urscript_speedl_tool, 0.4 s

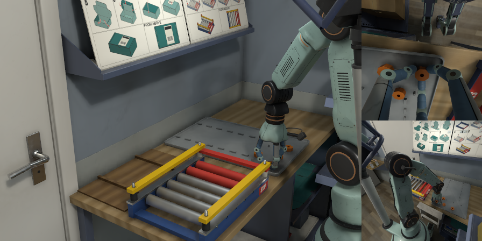R 297 654 1260, 0 100 0, -84 0 -54, 26, tips 0 -21 147, 18 10 147, -19 11 146. Base. Camera 1527, 0 37 93, 100 1 0

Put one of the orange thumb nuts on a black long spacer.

speedl(in_tool([-0.004, 0.026, -0.074, 0.02, 0.01, -0.20]), a=5)
rq_move(234)
set_thumb([0.000, 0.000, 0.000])
set_index([0.000, 0.000, 0.000])
set_middle([0.000, 0.000, 0.000])
set_base([0.000, 0.000, 0.000])
